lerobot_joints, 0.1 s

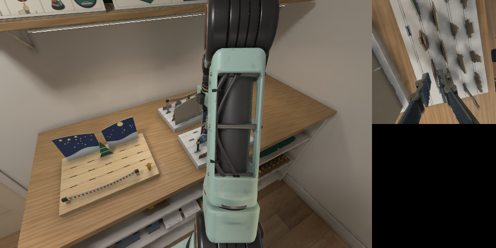R joints 27 28 -3 99 2 54 -121, 466 -246 112, 0 0 -100, -100 -1 0, 18. Torso joints 344. Base. Head -27 43. Camera -6 97 636, 66 -33 -68, -45 -89 0
{"j1.pos": 26.8, "j2.pos": 27.6, "j3.pos": -3.3, "j4.pos": 98.7, "j5.pos": 1.8, "j6.pos": 53.6, "j7.pos": -121.2, "grip.pos": 13, "t1.pos": 343.8, "forward.pos": 0.0, "left.pos": 0.0, "turn_left.pos": 0.0, "pan.pos": -26.8, "tilt.pos": 42.7}

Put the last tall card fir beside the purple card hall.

{"j1.pos": 26.9, "j2.pos": 26.2, "j3.pos": -3.3, "j4.pos": 97.6, "j5.pos": 1.7, "j6.pos": 56.2, "j7.pos": -121.1, "grip.pos": 13, "t1.pos": 343.9, "forward.pos": 0.0, "left.pos": 0.0, "turn_left.pos": 0.0, "pan.pos": -26.7, "tilt.pos": 42.7}
